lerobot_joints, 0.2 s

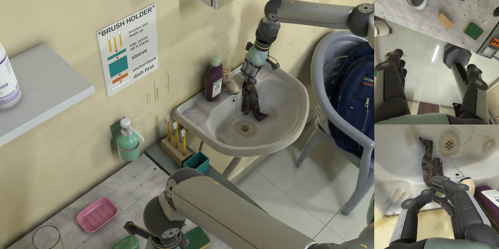R joints 90 46 -104 56 -70 13 26, 657 -427 144, 12 11 -99, 22 97 14, 0, tips 0 -8 145, 23 0 145, 0 9 149, -23 -4 145. L joints -18 133 9 109 -62 33 -142, 460 445 338, 0 0 -100, 0 -100 0, 126, tips 0 76 145, 23 -74 147, 0 -74 147, -23 -74 147. Torso joints 858. Base. Camera 233 755 1259, 34 -57 -75, -85 -53 1
{"right_j1.pos": 90.1, "right_j2.pos": 45.5, "right_j3.pos": -104.3, "right_j4.pos": 56.4, "right_j5.pos": -69.7, "right_j6.pos": 12.8, "right_j7.pos": 26.2, "right_grip.pos": 0, "right_thumb_x.pos": 0.0, "right_thumb_y.pos": -8.0, "right_thumb_z.pos": 145.1, "right_index_x.pos": 23.0, "right_index_y.pos": 0.1, "right_index_z.pos": 145.4, "right_middle_x.pos": 0.0, "right_middle_y.pos": 8.9, "right_middle_z.pos": 149.3, "right_ring_x.pos": -23.0, "right_ring_y.pos": -3.7, "right_ring_z.pos": 145.0, "left_j1.pos": -18.1, "left_j2.pos": 132.8, "left_j3.pos": 9.2, "left_j4.pos": 108.9, "left_j5.pos": -61.9, "left_j6.pos": 33.2, "left_j7.pos": -141.9, "left_grip.pos": 100, "left_thumb_x.pos": 0.0, "left_thumb_y.pos": 75.7, "left_thumb_z.pos": 144.9, "left_index_x.pos": 23.0, "left_index_y.pos": -74.1, "left_index_z.pos": 146.5, "left_middle_x.pos": 0.0, "left_middle_y.pos": -74.1, "left_middle_z.pos": 146.5, "left_ring_x.pos": -23.0, "left_ring_y.pos": -74.1, "left_ring_z.pos": 146.5, "t1.pos": 857.9, "forward.pos": 0.0, "left.pos": 0.0, "turn_left.pos": 0.0}

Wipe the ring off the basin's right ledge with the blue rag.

{"right_j1.pos": 90.8, "right_j2.pos": 36.2, "right_j3.pos": -115.3, "right_j4.pos": 38.5, "right_j5.pos": -66.2, "right_j6.pos": 26.6, "right_j7.pos": 21.2, "right_grip.pos": 0, "right_thumb_x.pos": 0.0, "right_thumb_y.pos": -0.5, "right_thumb_z.pos": 142.1, "right_index_x.pos": 23.0, "right_index_y.pos": 0.0, "right_index_z.pos": 145.0, "right_middle_x.pos": 0.0, "right_middle_y.pos": -1.8, "right_middle_z.pos": 145.3, "right_ring_x.pos": -23.0, "right_ring_y.pos": -3.5, "right_ring_z.pos": 145.0, "left_j1.pos": -18.1, "left_j2.pos": 132.5, "left_j3.pos": 9.2, "left_j4.pos": 109.1, "left_j5.pos": -61.8, "left_j6.pos": 32.9, "left_j7.pos": -141.8, "left_grip.pos": 100, "left_thumb_x.pos": 0.0, "left_thumb_y.pos": 75.7, "left_thumb_z.pos": 144.9, "left_index_x.pos": 23.0, "left_index_y.pos": -74.1, "left_index_z.pos": 146.5, "left_middle_x.pos": 0.0, "left_middle_y.pos": -74.1, "left_middle_z.pos": 146.5, "left_ring_x.pos": -23.0, "left_ring_y.pos": -74.1, "left_ring_z.pos": 146.5, "t1.pos": 860.5, "forward.pos": 0.0, "left.pos": 0.0, "turn_left.pos": 0.0}
